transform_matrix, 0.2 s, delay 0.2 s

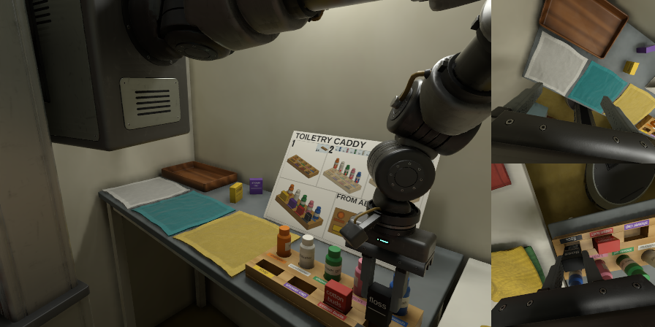R 153 -522 894, 0 0 -100, 27 96 0, 33. L 513 274 1113, 0 0 -100, 0 -100 0, 110. Camera -291 -528 1219, 84 47 -27, 49 -87 -1
right matrix: -0.962 0.271 0.004 0.153 0.271 0.963 0.000 -0.522 -0.003 0.001 -1.000 0.894; gripper: 0.033
left matrix: 1.000 0.000 0.000 0.513 0.000 -1.000 0.000 0.274 0.000 0.000 -1.000 1.113; gripper: 0.110

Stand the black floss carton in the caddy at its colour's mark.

right matrix: -0.962 0.272 0.003 0.152 0.272 0.962 0.000 -0.522 -0.003 0.001 -1.000 0.887; gripper: 0.031
left matrix: 1.000 0.001 0.000 0.513 0.001 -1.000 0.000 0.274 0.000 0.000 -1.000 1.113
